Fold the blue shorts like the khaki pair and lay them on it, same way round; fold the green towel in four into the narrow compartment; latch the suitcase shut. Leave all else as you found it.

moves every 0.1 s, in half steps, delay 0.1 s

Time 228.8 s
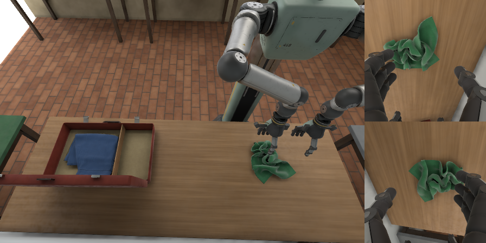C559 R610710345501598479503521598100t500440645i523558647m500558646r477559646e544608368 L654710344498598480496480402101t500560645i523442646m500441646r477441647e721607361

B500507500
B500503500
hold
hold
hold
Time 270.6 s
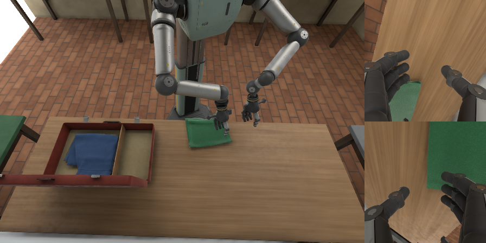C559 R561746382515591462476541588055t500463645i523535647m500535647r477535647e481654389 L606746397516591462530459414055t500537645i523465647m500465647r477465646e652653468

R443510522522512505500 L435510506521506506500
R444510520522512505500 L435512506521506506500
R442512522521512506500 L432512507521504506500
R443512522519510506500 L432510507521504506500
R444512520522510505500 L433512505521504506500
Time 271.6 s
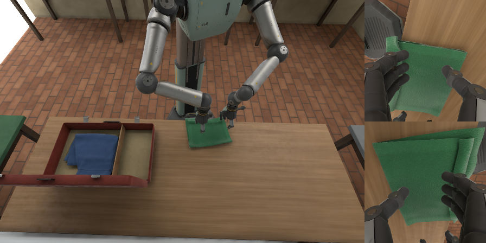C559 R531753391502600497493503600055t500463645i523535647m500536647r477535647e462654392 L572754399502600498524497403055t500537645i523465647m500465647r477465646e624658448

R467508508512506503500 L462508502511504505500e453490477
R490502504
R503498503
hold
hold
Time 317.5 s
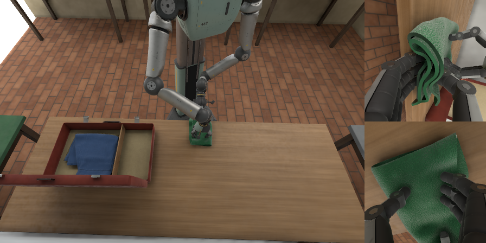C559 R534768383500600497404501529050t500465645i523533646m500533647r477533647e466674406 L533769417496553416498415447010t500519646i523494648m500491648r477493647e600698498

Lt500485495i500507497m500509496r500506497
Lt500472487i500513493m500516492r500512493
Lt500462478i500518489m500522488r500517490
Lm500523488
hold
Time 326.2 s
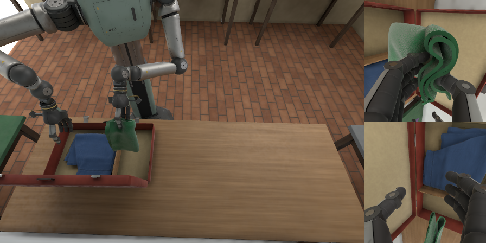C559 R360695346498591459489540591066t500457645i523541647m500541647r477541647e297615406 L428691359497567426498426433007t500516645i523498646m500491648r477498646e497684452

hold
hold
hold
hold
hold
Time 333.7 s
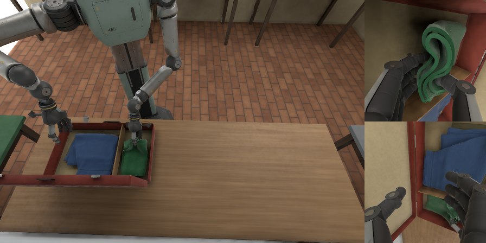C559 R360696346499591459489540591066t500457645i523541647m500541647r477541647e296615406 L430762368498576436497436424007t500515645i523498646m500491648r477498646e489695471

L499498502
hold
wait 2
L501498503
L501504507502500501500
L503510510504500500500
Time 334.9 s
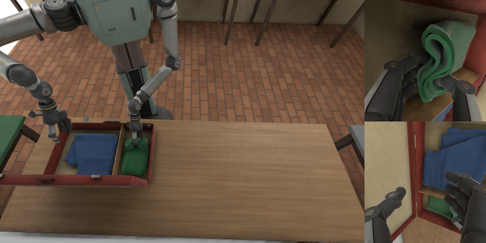C559 R360696346499591459489540591066t500457645i523541647m500541647r477541647e296615406 L430765370498579438497438421007t500515645i523498646m500491648r477498646e488695472

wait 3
L502496501t500468481i500515492m500522489r500514492
L501496498t500481490i500503497m500510494r500502497
L501494498t500502498i500484500m500491498r500483501
L501494498t500515500i500477500m500484498r500475501
L501494498t500518501i500478500m500481498r500474501e493502501
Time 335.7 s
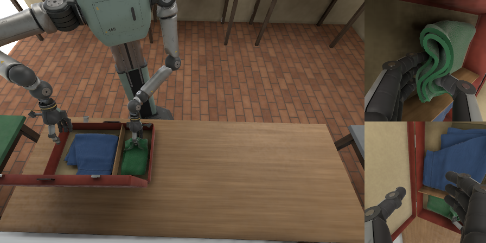C559 R360696346499591459489540591066t500457645i523541647m500541647r477541647e296615406 L430765369498579438497438421012t500515644i523491646m500485647r477490646e488695471

L501494498t500519501i500479500m500482499r500480500
L501496498t500509501i500490500m500492500r500492500
L503496497t500503500i500496500m500498500r500499500
L501494498t500499500i500501500m500502500
L501494498
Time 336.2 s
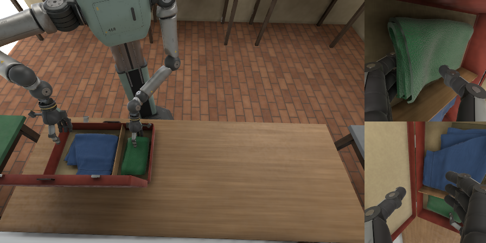C559 R359696346499591459489540591066t500457645i523541647m500541647r477541647e296615406 L430764368498579438497438421046t500533645i523469646m500469646r477469647e487695471

L501494498
L501496498
L501494498
L501494498
L501494498
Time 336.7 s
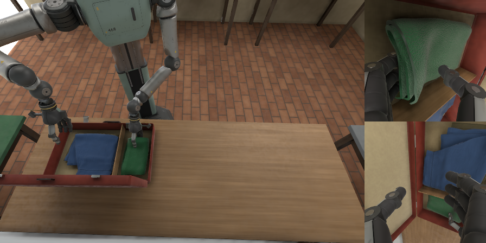C559 R360696346499591459489540591066t500457645i523541647m500541647r477541647e296615406 L430763367498579438497438421044t500532645i523470646m500470646r477470647e487695471

L500496500502500501500
L502492512511500500500
L501488524522500498500
L502486531529500499500
L502484531529500499500
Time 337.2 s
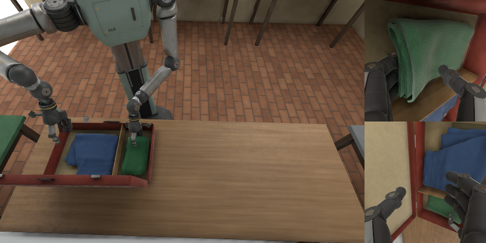C559 R360696346499591459489540591066t500457645i523541647m500541647r477541647e296615406 L430761369498584445497445416044t500532645i523470646m500470646r477470647e486695471

L501480529526500500500
L501476524522500498500
L501470520518500499500
L503468514513500499500
L501478509
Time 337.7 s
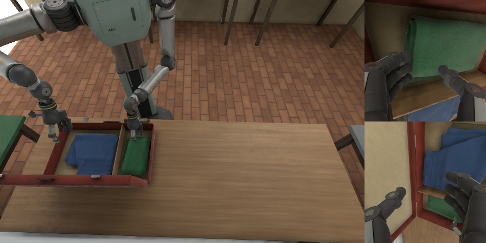C559 R359696346499591459489540591066t500457645i523541647m500541647r477541647e296615406 L430755376499594466496466406044t500532645i523470646m500470646r477470647e479696473

L500492504502500501500
hold
L502498501
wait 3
L500498500
hold
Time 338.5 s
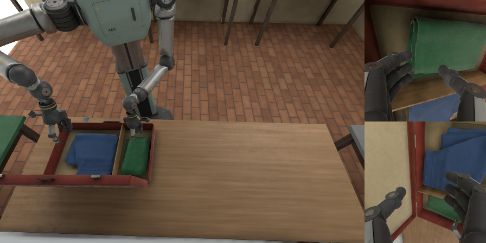C559 R360696346499591459489540591066t500457645i523541647m500541647r477541647e296615406 L430754377499595468496468405044t500532645i523470646m500470646r477470647e478696473

hold
hold
L502476505496500500500t500504500i500496500m500496500r500496500
L502454505489500500500t500507500i500493500m500493500r500493500
L502448505487500501500t500510500i500489500m500490500r500490500
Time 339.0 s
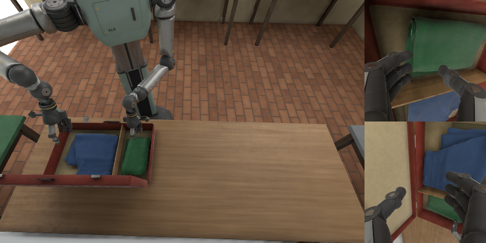C559 R359696346499591459489540591066t500457645i523541647m500541647r477541647e296615406 L430749377499593465497465407049t500534645i523468646m500467646r477467647e481696473

L500448504487500501500t500512500i500488500m500488500r500488500
L500448504485500500500
L500450504485500500500
L500448504482500501500r500498500
L501454507482500501500
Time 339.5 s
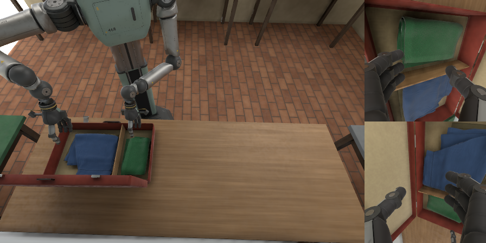C559 R360696346499591459489540591066t500457645i523541647m500541647r477541647e296615406 L430735377498588452497452413071t500545645i523456646m500456646r477456647e491695473

L502470505487500501500
L501490503496500500500
hold
hold
hold
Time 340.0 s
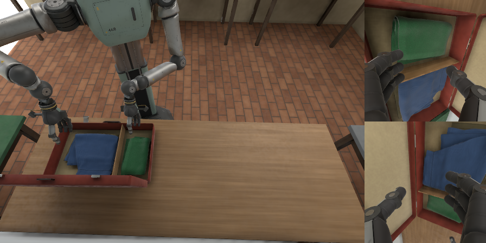C559 R359696346499591459489540591066t500457645i523541647m500541647r477541647e296615406 L430731377498585447497447415072t500545645i523456646m500456646r477456647e495694472

hold
hold
L502498505
hold
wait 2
B496499496
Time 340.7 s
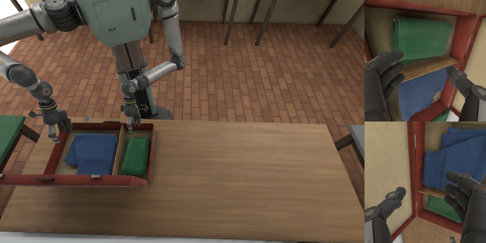C559 R360696346499591459489540591066t500457645i523541647m500541647r477541647e296615406 L430731378498585447497447415072t500545645i523456646m500456646r477456647e495694472

B484497483
B468495467
B455493455
L491492516 B451493451
B455493455
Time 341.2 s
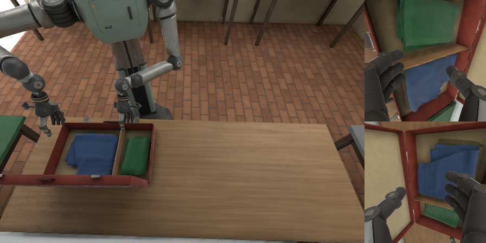C559 R341696361495592460497540592066t500457645i523541647m500541647r477541647e282615428 L415732386493585448490447416072t500545645i523456646m500456646r477456647e487694475

B466495466
B483497482
hold
hold
hold
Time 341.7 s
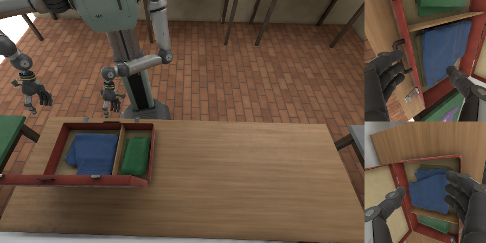C559 R320695384491591460507541591066t500457645i523541647m500541647r477541647e270615453 L396731401488585448481447417072t500545645i523456646m500456646r477456647e477694481

hold
hold
hold
hold
hold
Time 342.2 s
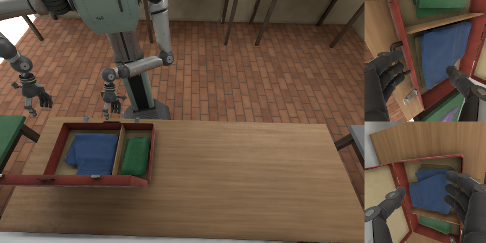C559 R319695384491591460507541591066t500457645i523541647m500541647r477541647e269615454 L395731401488585448481447418072t500545645i523456646m500456646r477456647e477694481

hold
R517474479499498497500t500499500i500501500r500501500 L513500512497498501500
R531448461498496495500t500496500i500504500m500504500r500504500 L522498526496496500500t500504500i500496500m500496500r500496500
R539438451497496492500t500495500i500505500m500505500r500505500 L529498529494496500500t500508500i500493500m500493500r500493500
R540442449499496493500 L530500527493496501500t500511500i500490500m500490500r500490500
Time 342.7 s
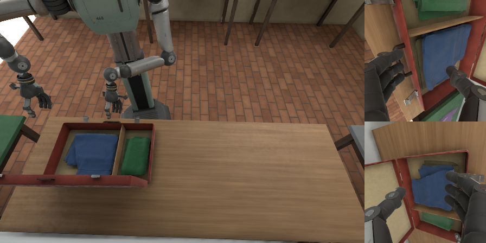C559 R323691378494591460506541591067t500457645i523542647m500542647r477542647e271615450 L397732403489584447482446418073t500546645i523455646m500455646r477455647e481693481

R538444444498496495500t500497500 L529504525495496502500t500512500i500488500m500489500r500488500
R539446440496496494500 L527504524496496500500t500510500i500490500m500491500r500490500
R539452440497496492500e529482456 L527504524496496500500i500494500m500494500
R539454440499496493500e531468455 L528506522496494500500
R541456437496496494500e533464455 L530506523493494501500
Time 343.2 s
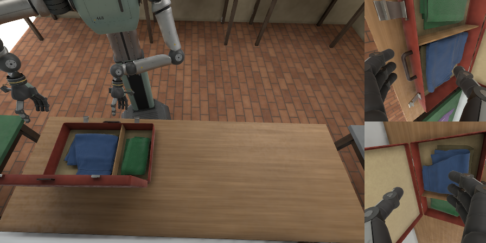C559 R334676362501591458505542591076t500453645i523546647m500546647r477546647e277612439 L405733409490581442486441420100t500559645i523441647m500442647r477441647e494688477

R541460437496496494500e534468458 L530508523493496501500
R540462434497496492500e536472459 L530510521496496500500
R539464432497496492500e541476456 L528510520496496500500
R539468432497496492500 L528512520495496502500
R539472432498496495500 L527512518495496502500
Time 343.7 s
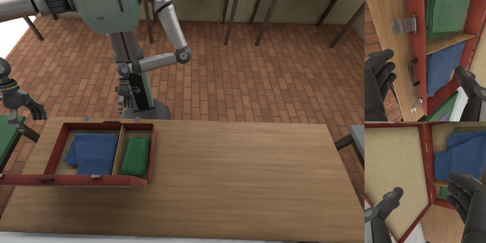C559 R346665342510589456505544590076t500453645i523546647m500546647r477546647e289602425 L414736415493577437490437423102t500561645i523441647m500441647r477441647e505677467

R539476430498496495500 L529514518496496500500
R540478428497496492500 L530516517496496500500
R540482428497496492500 L528518516494496500500
R538482427496496494500 L527518513494494500500
R536486426496496494500 L528518511496494500500
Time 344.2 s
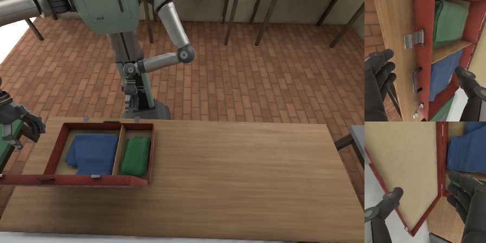C559 R355660324516588455504545589076t500453645i523546647m500546647r477546647e301600416 L421740418494575434493433426102t500561645i523441647m500441647r477440647e506669459

R537490424497496492500 L527520513495496502500
R539492425497496492500 L528520511495496502500e492492488
R535492430496496494500 L527520509496496500500e493498495
R521494459 L519512508e497500501
R506496490 L507502505498498499500e500504504
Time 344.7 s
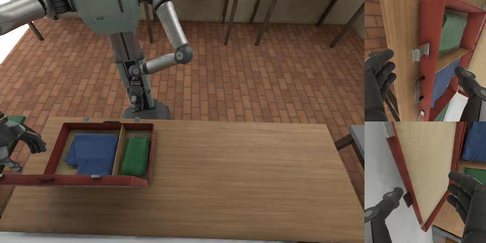C559 R366658301524586454503546589076t500453645i523546647m500546647r477546647e324599404 L429746420497571430497430429102t500561645i523441647m500441647r477440647e503665453

Le501506507
hold
R500498506498500499500
hold
L502500505
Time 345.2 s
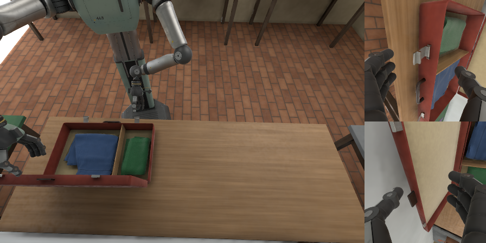C559 R366657301524585454503547588076t500453645i523546647m500546647r477546647e324599405 L428746420497571429497429429102t500561645i523441647m500441647r477440647e503665453

L500500506
hold
hold
hold
hold
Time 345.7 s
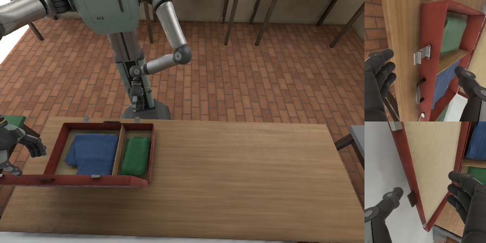C559 R366657301524585454503547588076t500453645i523546647m500546647r477546647e324599405 L428747420497571430497430429102t500561645i523441647m500441647r477440647e502665453

R530504480497498497500t500497500i500503500m500503500r500503500
R558510459492496493500t500498500i500502500m500502500r500502500
R568516454492496493500t500495500i500504500m500504500r500505500
R563514457494496493500
R553518465494498493500
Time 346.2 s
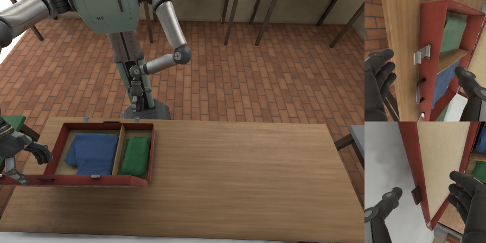C559 R377660292529582451503550586081t500450645i523549647m500549647r477549647e342603400 L428747420498571430498430429102t500561645i523441647m500441647r477440647e502665453

R538522475t500499500i500500499m500500499r500500499e602528494
R518528488t500501500r500499500e587536499
R510528496501500503500t500503500i500499500e556534501
R503536503504504506500t500502500r500499500e530530501
R498540510508506507500t500507500i500496500m500497500r500496500
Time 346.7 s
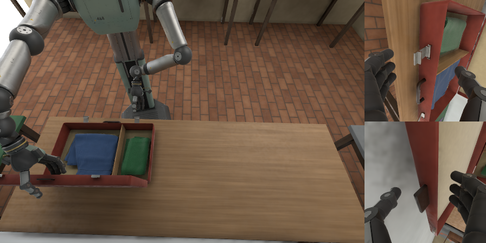C559 R385668285530582451503551586082t500449645i523549646m500549646r477550647e360610400 L429747420497571430498430429102t500561645i523441647m500441647r477440647e502665452

R500536511506506507500t500500499i500498500m500498500r500498500
R499532513505504509500t500503500i500496500m500495500r500496500e506516500
R498518510t500507500i500495500m500495500r500495500
Rt500522498i500488500m500488500r500488500
Rt500499500i500499500m500499500r500499500
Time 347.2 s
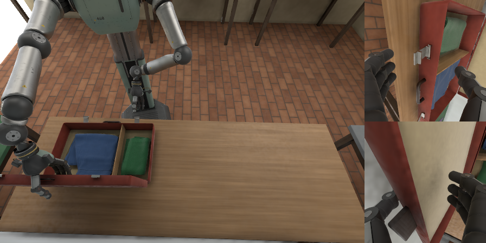C559 R385676286524586454503547588074t500453645i523545647m500545646r477546646e362613400 L429747420497571430498430429102t500561645i523441647m500441647r477440647e502665452

Rt500496500
hold
hold
hold
R497498524500502500500t500504500i500496500m500496500r500496500e463468496
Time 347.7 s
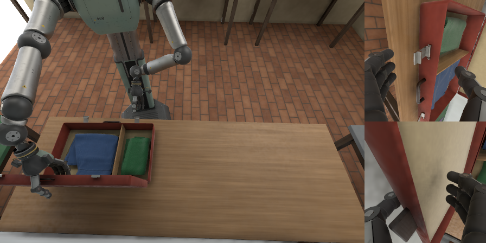C559 R385676286524585454503547588071t500455645i523544647m500544646r477544646e362613400 L429747420497571430498430429102t500561645i523441647m500441647r477440647e502665452

R497494540t500505500i500495500m500495500r500495500
R498486547500498500500t500501500i500495500m500495500r500495500
R500492548500498500500t500498500i500495500m500495500r500495500
R502494548t500498500i500495500m500495500r500495500
R504494549i500495500m500495500r500495500
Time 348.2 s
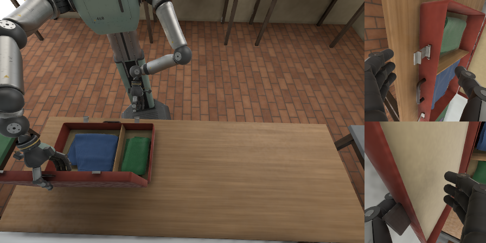C559 R384674294524585453503547588065t500455645i523538647m500538646r477539646e341600401 L428746420497571430497430429102t500561645i523441647m500441647r477440647e502665452

R505494547i500495500m500495500r500495500
R505496547i500495500m500496500r500495500
R505496547t500509500r500497500
R504498549t500520498i500493499m500493499r500493499
R504500549498498499500t500530494i500489497m500488497r500488497
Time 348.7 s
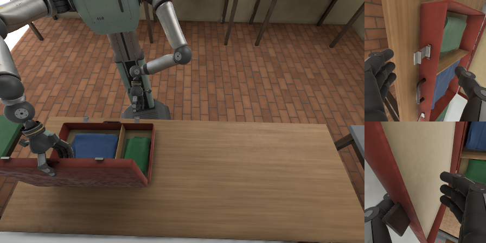C559 R385673306524585453504547588058t500457645i523532647m500532646r477532646e327596404 L428747420497571430497430429102t500561645i523441647m500441647r477440647e502665453

R503500546t500529493i500488497m500487497r500488497
R503502546t500515497i500494499m500494499r500494499
R503502546499500502500t500490503i500507502m500507502r500507502
R505504547t500483506m500509503
R505504547t500487505i500505502m500505502r500504502
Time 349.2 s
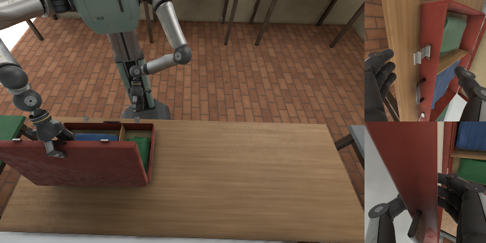C559 R385674317524585453503548588024t500481641i523523645m500522644r477523645e320595407 L428747420497571430497430429102t500561645i523441647m500441647r477440647e502665453

R504506549498500499500t500490503i500504501m500504501r500503501
R503508551496500500500t500494500r500502500
R502512553494500500500t500495500
R504514554494500500500r500502500
R503516555496500500500i500501500m500502500r500502500e481502510
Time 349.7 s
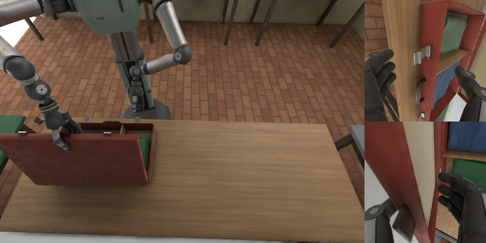C559 R385677331524583449503551586050t500463646i523530647m500530647r477530646e310596411 L428747420497571430497430429102t500561645i523441647m500441647r477440647e502665453

R503518555496500500500t500499499i500502500m500502500r500502500
R505520556496500500500t500502499
R503524555495500502500t500502499i500503500m500503500r500503500
R504526554493500501500m500502500
R503528551494500500500t500499500i500503500m500503500r500503500
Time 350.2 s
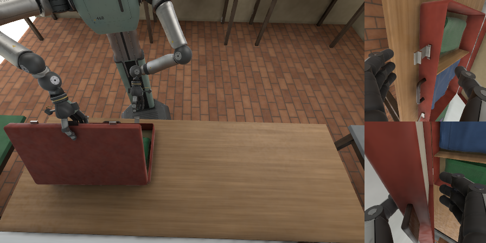C559 R386683345523581446503555583051t500463645i523532647m500532647r477532646e305598413 L428747420497571430497430429102t500561645i523441647m500441647r477440647e502665453

R504528554494500500500t500499500
R503530551493500501500i500502500m500502500r500502500
R504534549493500501500t500498500i500502500m500502500r500502500e498516499
R505534547494498500500i500502500m500502500e499518497
R505536547492498499500t500497500i500504500m500503500r500503500e496522500
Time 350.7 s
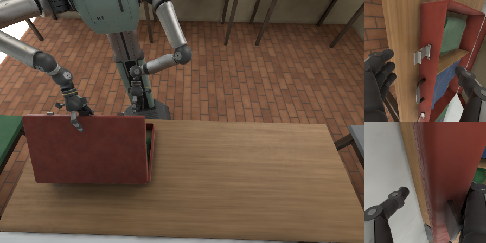C559 R387692359523577440503561579055t500463645i523536647m500535647r477536646e302603414 L428747420497571430497430429102t500561645i523441647m500441647r477440647e502665453

R503538545491500501500t500499500i500503500m500502500r500502500
R502540542491500501500t500497500i500504500m500503500r500503500
R503540540491500501500t500498500m500502500e498540499
R504542538493500501500t500497500i500504500m500503500r500503500e495552502
R505544536493500501500i500502500m500502500r500502500e489562506
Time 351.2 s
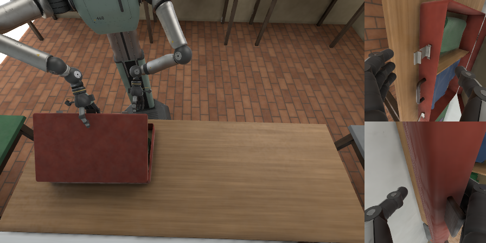C559 R387702369523572435503567575060t500460645i523540647m500538646r477538646e302610414 L428746420497571430497430429102t500561645i523441647m500441647r477440647e502665453

R503546536491500501500t500497500i500503500m500503500r500503500e493554508
R504546534490502503500m500502500r500502500e505552504
R506546533490502503500t500497500i500503500m500503500r500503500e514546497
R505548530490504503500i500501500m500502500r500502500e529542488
R504548528490504504500t500497500i500502500m500503500r500503500e543532479
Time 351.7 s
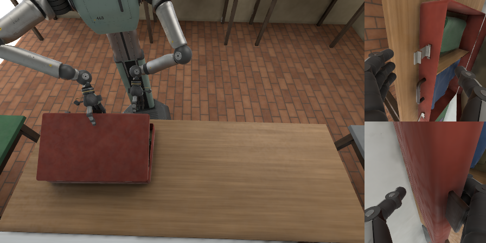C559 R387717379520567428503573568067t500457645i523545647m500542646r477542646e303627414 L428746420498571430497430429102t500561645i523441647m500441647r477440647e502665453

R504544523491504505500m500502500r500502500e560522470
R502542520492504503500t500497500i500501500m500503500r500502500e569522468
R504540517492504503500m500502500e562542480
R504536517493502501500t500498500r500502500e540568501
R500532515493502501500t500498500m500501500e529578514
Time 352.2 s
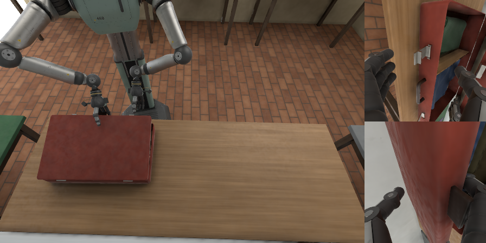C559 R388728383515562423502578563073t500454645i523547646m500545646r477544646e318633408 L429747420497571430498430429102t500561645i523441647m500441647r477440647e502665453

R499528513493504501500m500501500e526572517
R501522509493504501500e521554513
R502512505
Ri500499500
Ri500498500
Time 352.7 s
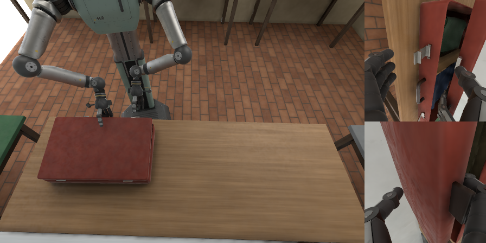C559 R388736386513558420502581559076t500453645i523548646m500546646r477546646e325649411 L428746420497571430497430429102t500561645i523441647m500441647r477440647e502665453

hold
R501496503t500499500i500498501m500501500r500501501
R500506504497500501500e499516508
R501516507496502500500i500499501r500501501e509534515
R501522507496502500500e516536515
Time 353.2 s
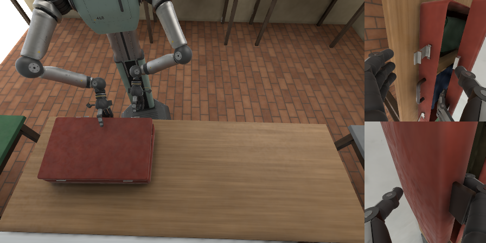C559 R388738386512557419502582557077t500452645i523548647m500547646r477547647e327653412 L428746420497571430498430429102t500561645i523441647m500441647r477440647e502665453

R503520510497502503500t500498500i500499500m500501500r500501499e514532512
R502510512501502503500i500499500e495520513
R501502513506502500500t500498500i500501500m500502500r500501499e469506513
R500498515512500498500t500498500r500501500e448496518
R501496518513500499500m500502500e438494520
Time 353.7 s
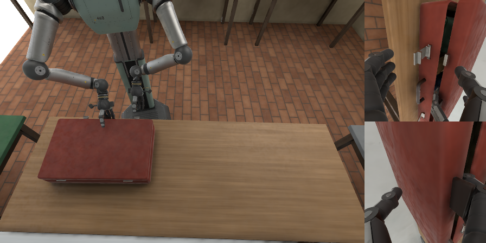C559 R388741388511559420502580560081t500450645i523548647m500549646r477550646e324657415 L429747420497571430498430429102t500561645i523441647m500441647r477440647e502665453

R500498515515500500500t500498500i500502500m500502500r500501500e433494527
R502498512515498500500m500502500
R503498510514498497500t500498500i500502500m500502500r500501500
R501500509514500497500t500498500i500502500
R500502506513500499500t500497500i500504500m500502501r500501501
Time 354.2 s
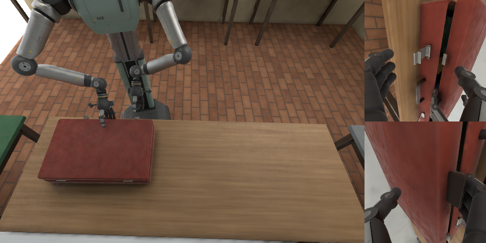C559 R388742390511568427503573568085t500449645i523548647m500551646r477552646e311656421 L428746420497571430497430429102t500561645i523441647m500441647r477440647e502665453

R500504506511500500500t500498500m500502500r500500501
R499508508511498500500t500497500i500507499m500504500r500501500
R500512506511498500500t500499500i500508499r500500499
R500516506512500498500t500498500i500512499m500507500r500502500
R500520506513500499500t500500499i500512499m500507500r500501500
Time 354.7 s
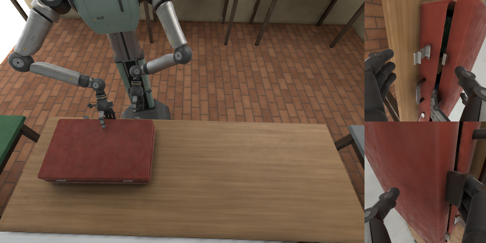C559 R388743390512575435503565576084t500446645i523545647m500548647r477551647e301660432 L428746420497571430497429429102t500561645i523441647m500441647r477440647e502665453

R501524507517498500500t500497500i500517499m500512500r500505500
R499526508520498499500i500520498m500514499r500507499
R498528510522500500500i500524498m500517499r500509499
R498528510522500500500i500527497m500520498r500504499
R497526512515500500500i500531497m500524498r500500501
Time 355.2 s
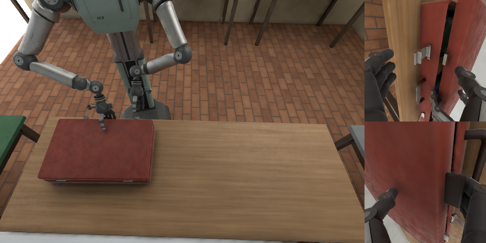C559 R388745389512585448503552585082t500443645i523540646m500543647r477557646e300667439 L429747421497571430498429429102t500561645i523441647m500441647r477440647e503666453

R497524514i500534496m500527497r500498500
Ri500538495m500529496
Ri500540494m500531496r500499500
Ri500543493m500533495
R498526516504498500500i500544491m500534494
